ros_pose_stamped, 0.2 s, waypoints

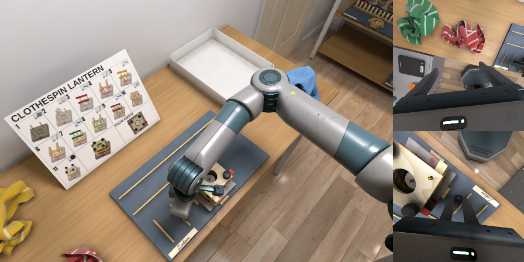R 554 -154 36, 0 0 -100, -11 99 0, 25. L 677 245 304, 0 0 -100, 0 -100 0, 128. Base. Camera 444 99 898, 18 -52 -83, -93 -37 3
right_pose: {position: {x: 0.5540, y: -0.1537, z: 0.0359}, orientation: {x: -0.054, y: 0.999, z: 0.001, w: 0.000}}
right_gripper: {position: 0.0250}
left_pose: {position: {x: 0.6773, y: 0.2448, z: 0.3037}, orientation: {x: -1.000, y: -0.001, z: 0.001, w: 0.000}}
left_gripper: {position: 0.1280}
base: {forward: 0.0000, left: 0.0000, turn_left: 0.000}

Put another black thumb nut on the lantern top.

right_pose: {position: {x: 0.5539, y: -0.1542, z: 0.0439}, orientation: {x: -0.054, y: 0.999, z: 0.001, w: 0.001}}
right_gripper: {position: 0.0000}
left_pose: {position: {x: 0.6775, y: 0.2447, z: 0.3038}, orientation: {x: -1.000, y: -0.001, z: 0.001, w: 0.001}}
